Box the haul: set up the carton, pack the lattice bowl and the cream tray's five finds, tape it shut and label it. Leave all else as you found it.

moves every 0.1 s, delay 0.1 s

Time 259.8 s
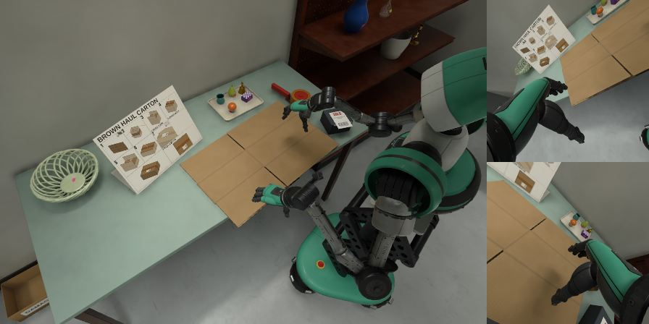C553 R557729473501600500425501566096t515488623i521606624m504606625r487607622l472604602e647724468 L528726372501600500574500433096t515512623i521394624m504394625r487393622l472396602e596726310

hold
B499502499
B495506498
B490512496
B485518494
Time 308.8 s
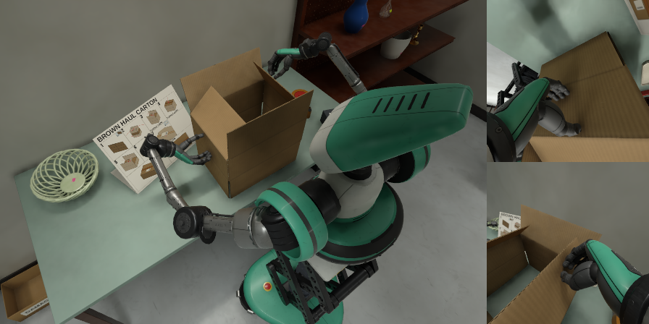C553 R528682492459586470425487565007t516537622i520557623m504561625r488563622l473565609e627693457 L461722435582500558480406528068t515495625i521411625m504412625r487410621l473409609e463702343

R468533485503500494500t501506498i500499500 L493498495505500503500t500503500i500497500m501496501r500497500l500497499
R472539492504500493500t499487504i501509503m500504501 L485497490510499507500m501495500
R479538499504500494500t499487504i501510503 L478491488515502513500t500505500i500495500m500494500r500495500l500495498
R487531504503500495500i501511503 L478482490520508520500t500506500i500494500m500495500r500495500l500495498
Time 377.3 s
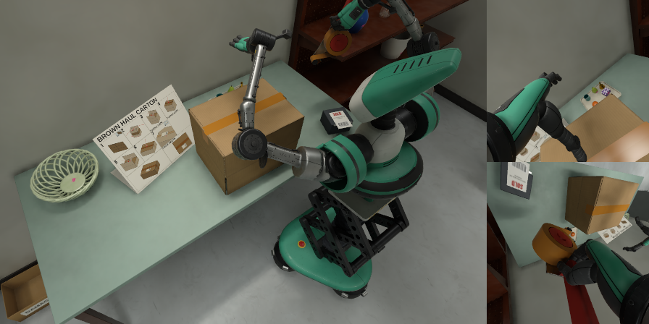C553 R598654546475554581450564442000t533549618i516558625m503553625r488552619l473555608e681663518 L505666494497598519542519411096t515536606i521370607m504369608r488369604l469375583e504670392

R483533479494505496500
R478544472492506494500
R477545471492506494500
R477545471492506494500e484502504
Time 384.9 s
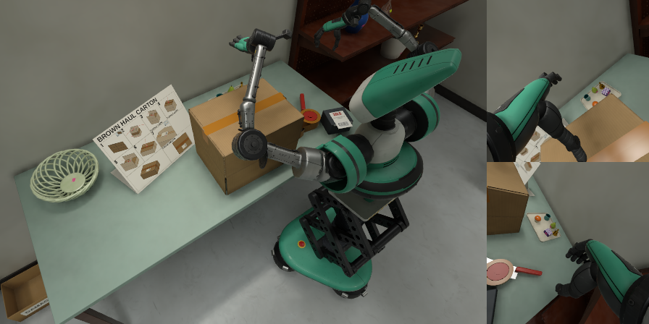C553 R596687560499600500407499538062t515509624i521585625m504585625r487586621l472588609e688676521 L505666494497598519542519411096t515536606i521370607m504369608r488369604l469375583e504670392

R501499500
hold
hold
hold
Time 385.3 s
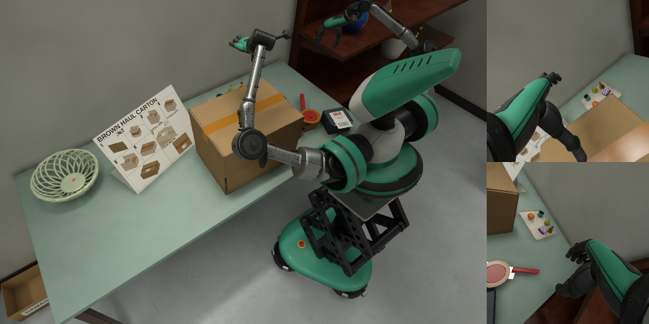C553 R596686561500600500409500542062t515509624i521585625m504585625r487586621l472588609e687674520 L505666494497598519542519411096t515536606i521370607m504369608r488369604l469375583e504670392

hold
R499501500
hold
R500501501
hold
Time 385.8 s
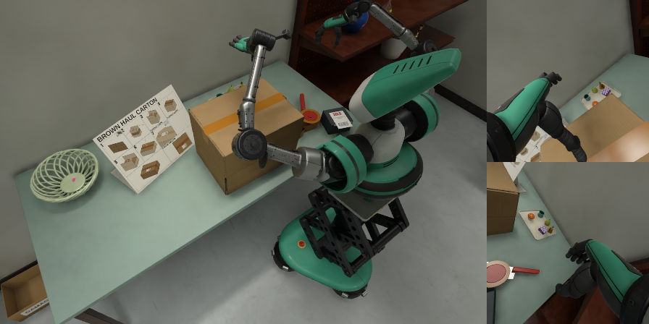C553 R596686561500600500409500541062t515509624i521585625m504585625r487586621l472588609e687674521 L505666494497598519542519411096t515536606i521370607m504369608r488369604l469375583e504670392

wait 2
B500502500
B499507500
B499515500
R498499498500500500500 B498524500
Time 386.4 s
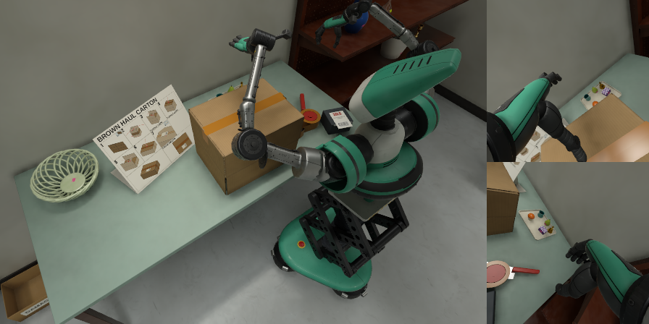C553 R596686561500600500409500541062t515509624i521585625m504585625r487586621l472588609e686674520 L505666493497598519542519411096t515536606i521370607m504369608r488369604l469375583e503670392

B497532500
R497499497 B496540499
B496546499
B496552499
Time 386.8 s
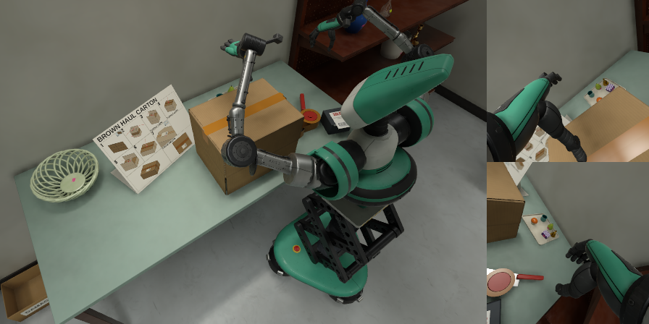C553 R585686551500600500409500541062t515509624i521585625m504585625r487586621l472588609e674675509 L494666484497598519542519411096t515536606i521370607m504369608r488369604l469375583e491670381

B495557500
B495561500
B494564500
B494565499
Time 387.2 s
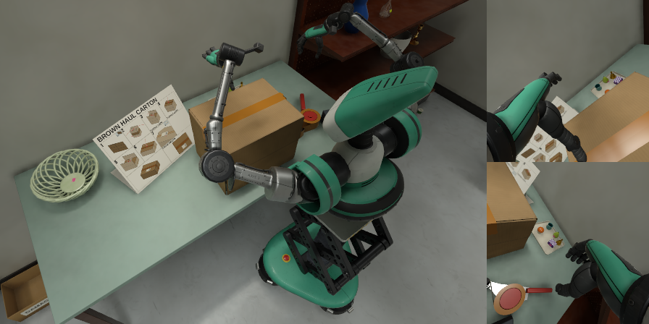C553 R567686536500600500409500542062t515509624i521585625m504585625r487586621l472588609e656674494 L477666469497598519542519411096t515536606i521370607m504369608r488369604l469375583e473670366

B494566499
B494564500
B494562500
B495558499
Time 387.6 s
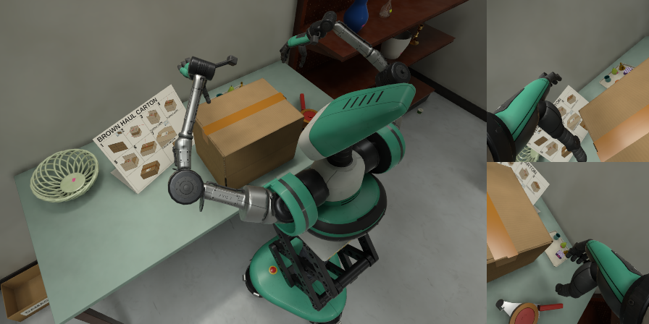C553 R548686519500600500409500542062t515509624i521585625m504585625r487586621l472588609e637674477 L457666452497598519542519411096t515536606i521370607m504369608r488369604l469375583e453670349

B496554499
B496548500
B496542500
B497534500
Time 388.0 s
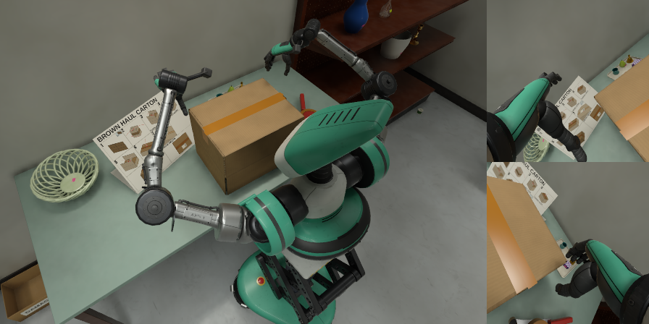C553 R532686506500600500409500542062t515509624i521585625m504585625r487586621l472588609e622674464 L441666439498598520542519411096t515536606i521370607m504369608r488369604l469375583e438670337

B498526500
B498518500
B499510500
hold
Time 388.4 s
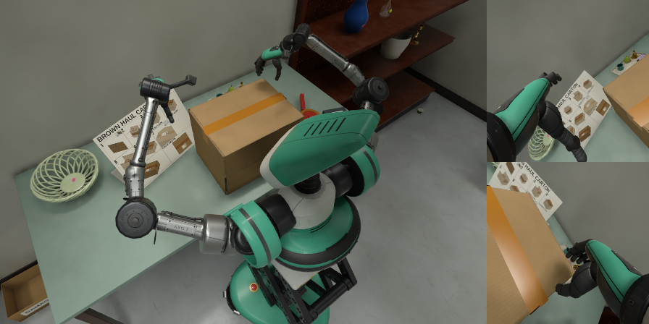C553 R524686500500600500409500542062t515509624i521585625m504585625r487586621l472588609e616674459 L434666433498598520542519411096t515536606i521370607m504369608r488369604l469375583e432670332

hold
hold
hold
hold
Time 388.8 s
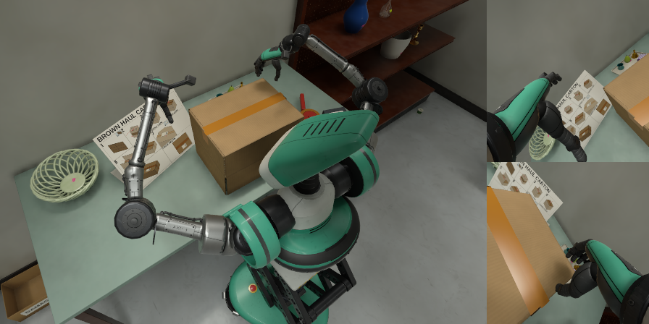C553 R525686500500600500409500542062t515509624i521585625m504585625r487586621l472588609e615674459 L434666433497598519542519411096t515536606i521370607m504369608r488369604l469375583e432670331

hold
hold
hold
R514503517494498512500 L499515511509505492500t500496504i500505504m500505504r500504504l501503504
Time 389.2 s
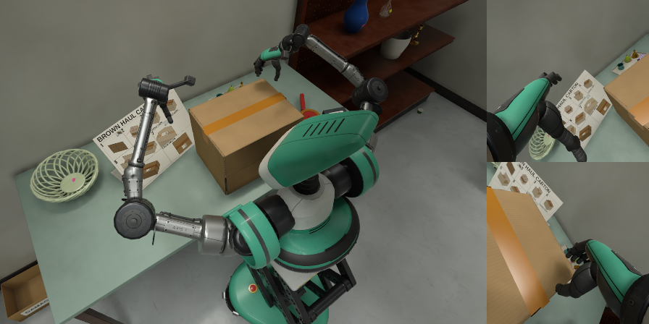C553 R524686499500600500409500542062t515509624i521585625m504585625r487586621l472588609e615674459 L433666433497598519542519411096t515536606i521370607m504369608r488369604l469375583e432670331

R528506534487496525500 L497532521519511484500t500491508i500510508m500510508r500509508l502507508
R539510546483496532500 L496543527524514478500t500488509i500513510m500513510r500512510l502509510
R538511545483496533500 L498542528525514478500t500490507i500512509m500512509r500512509l502510510
R535514539484496532500 L499543524525514478500t501493504i500512508m500512508r500512508l501510509
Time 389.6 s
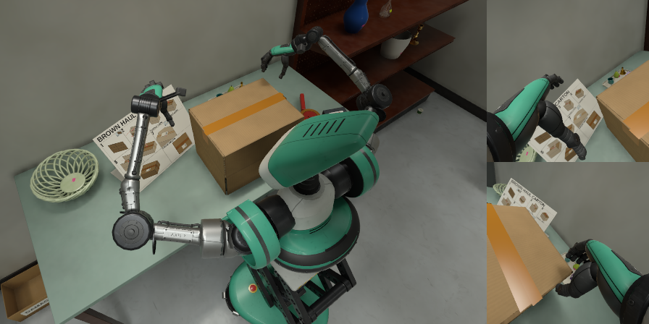C553 R532688509475596486410482539062t515509624i521585625m504585625r487586621l473588609e623683458 L434676440517591537535530411096t515528613i521379615m504379616r488378612l471381591e429681326

R532517531484496531500 L501544518524513479500t500496502i500512507m500513506r500513507l501511508
R526523517486496529500 L505543509523512480500t500496502i500513505m500513504r500513504l500510507
R521528504487497527500 L509541501521511481500t500496503i500513503m500512502r500512502l500509506
R515528495489498522500 L510535495517509484500t500493504i500510501m500510501r500510501l500508505e504535489
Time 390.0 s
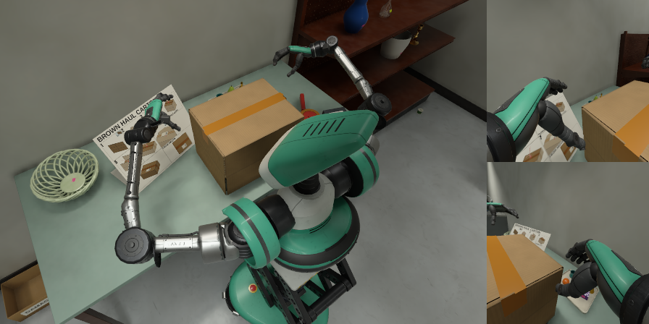C553 R543694521440572465421454542062t515509624i521585625m504585625r487586621l473588609e626693457 L436692448549567557530548418096t515520618i521395624m504395625r488394621l472395602e428696321

R510524490491498516500 L510528492513506488500t500492504i500510500m500512500r500512500l500506503e505528490
R505520487493497513500 L509522491510505491500t500490504i500511500m500512500r500512500l500508503
R504520486494498511500 L509522491509505492500t500489502i500506500m500505500r500505500l500505502
R505522486494498511500 L510522492509505492500t500490501i500504500m500504500r500504500l500505502
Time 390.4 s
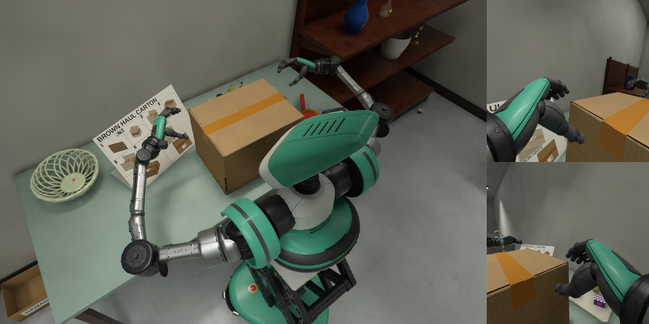C553 R547703517425550456433441546062t515509624i521585625m504585625r487586621l473588609e631702454 L441703446564545562532558425087t515511623i521410625m504410625r488409621l472406607e430708316

R506525485493498513500 L513524491510506491500t500490500
R507529482492497516500 L515527488511507490500t500489500
R508531480491497517500 L515531486512508489500t500496501i500503500m500502500
R509536477489497520500 L518537484515509487500t500498500i500501500m499500500
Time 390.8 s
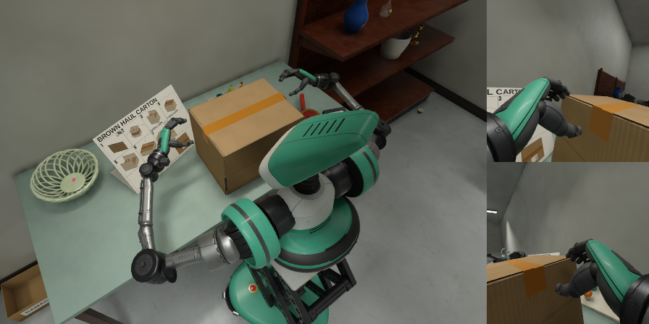C553 R549712511419532450443435550062t515509624i521585625m504585625r487586621l473588609e633718448 L446711442573528562534564431069t515498624i521413625m504413625r488413621l473411609e434723315

R509542473488497523500e482564468 L521542482517510484500t500498500i500501500m500501500e549570511
R507534479491497518500e482549474 L517534486513507487500t500491500i500503501m500502500e541552510
R504516489e489523487 L508517494507504494500t500499500i500499500m500499500e522524507
R500501498499499502500 Lt500500499
